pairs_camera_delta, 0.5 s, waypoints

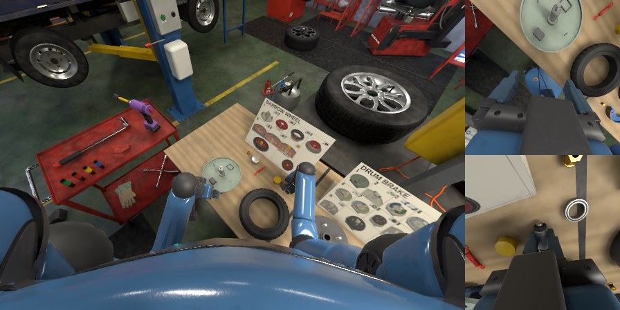R 315 185 909, 0 53 85, 63 66 -41, 23. L -113 156 696, 10 31 95, 97 16 -16, 94. Base. Camera 892, 0 -53 -85

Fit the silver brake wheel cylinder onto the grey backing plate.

R: position x=-32 y=-44 z=-47 rotation rx=+0.2 ry=-5.0 rz=-8.0 grip=-22 | L: position x=+0 y=+0 z=+0 | base forward=+0 left=+0 turn_left=+0.0
